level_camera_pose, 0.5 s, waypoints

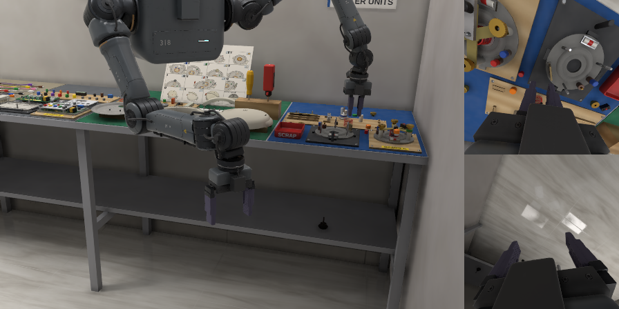R 4 534 1059, 0 100 0, -86 0 -50, 94. L 476 446 1759, -1 100 0, -100 -1 6, 24. Base. Camera 531, 1 34 94, 100 -2 0
R501633515500600500414500450094 L619612690499600500400499506024 B500500500

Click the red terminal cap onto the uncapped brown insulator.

L633614691499600501412499548024
